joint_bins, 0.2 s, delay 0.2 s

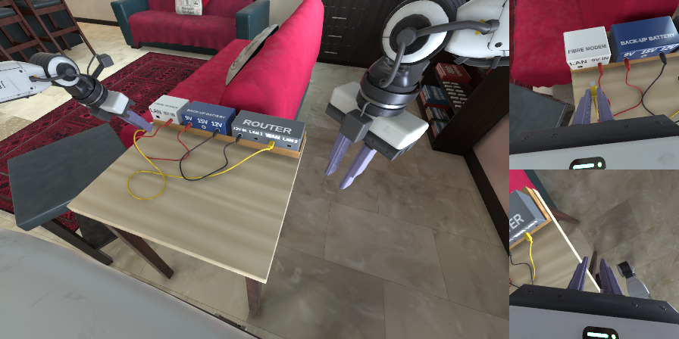R joints 122 14 -117 91 -59 70 -79, 460 -29 158, 3 4 -100, -58 -81 -5, 29. L joints 105 83 -115 83 -84 51 -1, 527 556 72, 49 -4 -87, 0 -100 5, 14. Torso joints 236. Base. Camera 143 29 483, 62 24 -75, 37 -93 0

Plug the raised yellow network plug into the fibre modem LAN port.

128 128 128 126 129 132 126 57 132 120 117 121 133 121 128 0 127 128 128 128
